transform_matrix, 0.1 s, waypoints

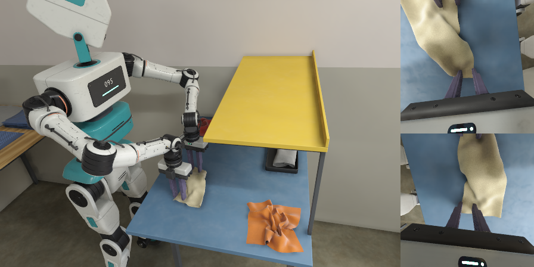R 414 -60 15, 0 0 -100, 100 -10 0, 30. L 411 126 14, 0 0 -100, -100 7 0, 29. Base. Camera 887 -814 841, -36 77 -52, 92 37 -9
right matrix: 0.099 0.995 0.003 0.414 0.995 -0.099 -0.003 -0.060 -0.003 0.003 -1.000 0.015; gripper: 0.030
left matrix: -0.075 -0.997 0.003 0.411 -0.997 0.075 0.000 0.126 -0.001 -0.003 -1.000 0.014; gripper: 0.029
base: 0.000 0.000 0.000

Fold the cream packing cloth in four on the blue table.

right matrix: 0.096 0.995 -0.005 0.413 0.995 -0.096 -0.002 -0.060 -0.003 -0.005 -1.000 0.011
left matrix: -0.074 -0.997 0.002 0.412 -0.997 0.074 0.001 0.126 -0.001 -0.002 -1.000 0.010
base: 0.000 0.000 0.001
